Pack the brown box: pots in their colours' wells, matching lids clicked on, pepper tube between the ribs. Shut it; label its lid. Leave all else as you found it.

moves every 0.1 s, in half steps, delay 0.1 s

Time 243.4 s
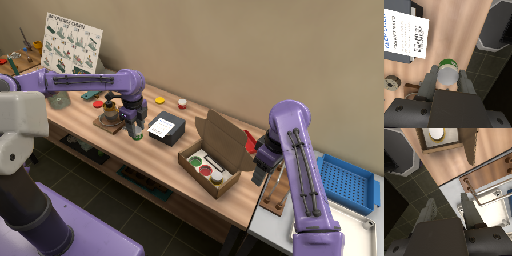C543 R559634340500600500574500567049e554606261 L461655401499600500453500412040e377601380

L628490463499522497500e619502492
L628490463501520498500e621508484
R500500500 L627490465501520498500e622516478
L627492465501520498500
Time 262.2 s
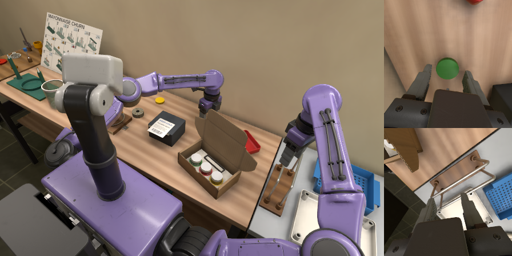C543 R584634358500600500581500558049e569606280 L530677445500600500426500433062e451621417

hold
hold
hold
L500500500500500500483
hold
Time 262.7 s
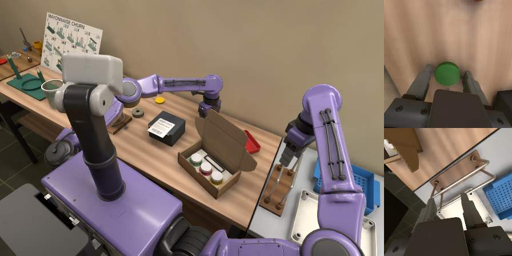C543 R584634357500600500581500558049e569606280 L530681445500600500426500433062e451623418

hold
hold
L500496500
L500474500e499496497
L500446500e502488492
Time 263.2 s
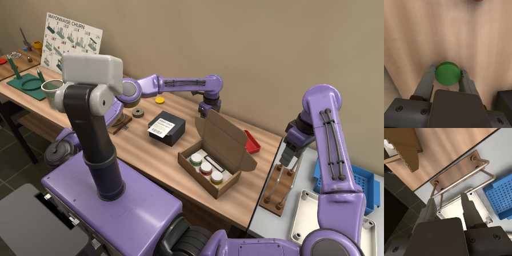C543 R584634357500600500581500558049e569606280 L530681445500600500426500433047e451623418

L498424499e505482487
L496414498
L489416492
L473422483
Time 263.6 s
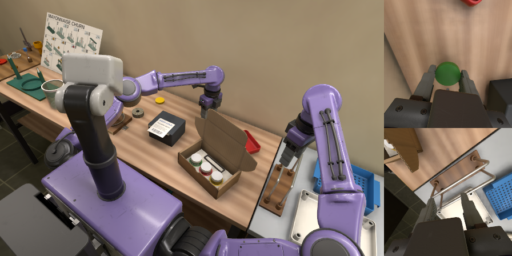C543 R584634357500600500581500558049e569606280 L530670445500600500426500433047e452620416

L442442469
L411462454e388438529
L388482442e366442532
L380492435e361454524
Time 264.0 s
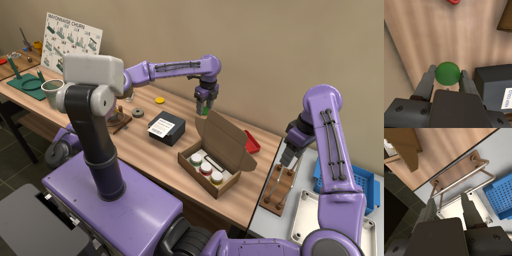C543 R585634357500600500581500558049e569606280 L522658441500600500426500433047e442611417

L380500432e366466514
L383502430e376476505
L397502417e396480495
L423500401e423478487
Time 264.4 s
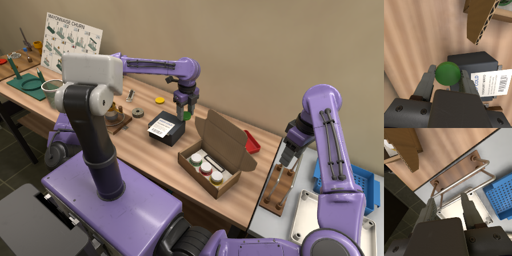C543 R584634357500600500581500558049e569606280 L499657427501600501426501433047e413603419

L475500388e480474478
L524500384e533470472
L566502388e576470467
L585502393e594474463
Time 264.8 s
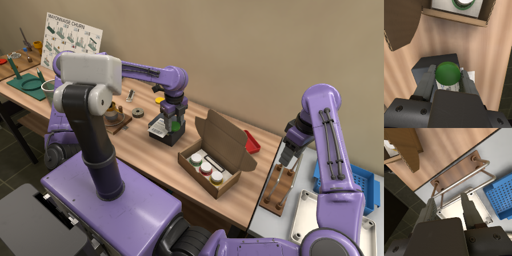C543 R584633357500600500581500558049e569606280 L495657408500600501426501433047e414598415

L591502399e601480458
L587504403e598488454
L569520423e579500465
L547534448e555508481
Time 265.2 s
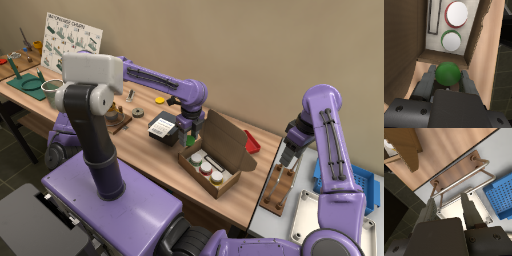C543 R584634357500600500581500558049e569606280 L511658391499600500426500433047e431595407

L525532475
hold
hold
hold
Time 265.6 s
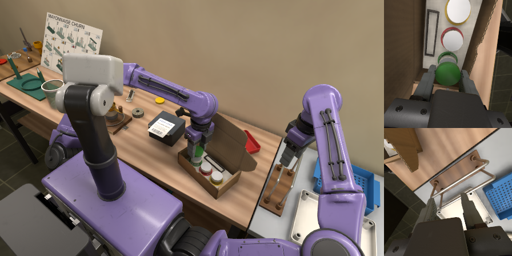C543 R584634358500600500581500558049e569606280 L516662386499600500426500433047e435596406

L500500500
L500504500
L500516500
L501530498
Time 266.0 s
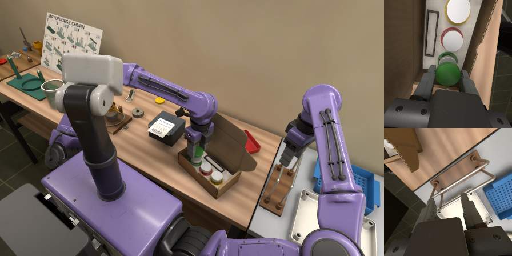C543 R584634357500600500581500558049e569606280 L516663386500600500426500433047e435596407

L501536498
L500534500
L500530500
L498526499
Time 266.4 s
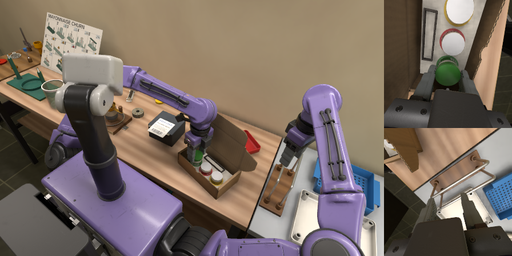C543 R584634357500600500581500558049e569606280 L516669386500600500426500433047e436598407

L500518500
L500508500
L500502500
hold
hold
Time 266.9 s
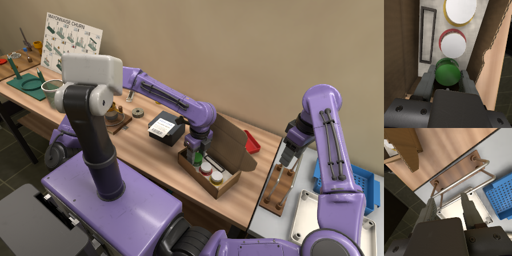C543 R584634357500600500581500558049e569606280 L516671386500600500426500433047e437598408

L500502500500500500509
hold
hold
hold
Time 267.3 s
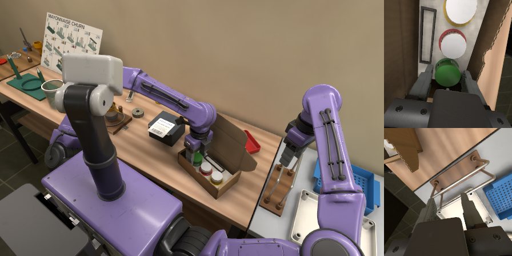C543 R584634357500600500581500558049e569606280 L516672386500600500426500433056e437598408

L497482501
L495452504
L484422514e468480497
L463404528e447478502
L439406543e425480510
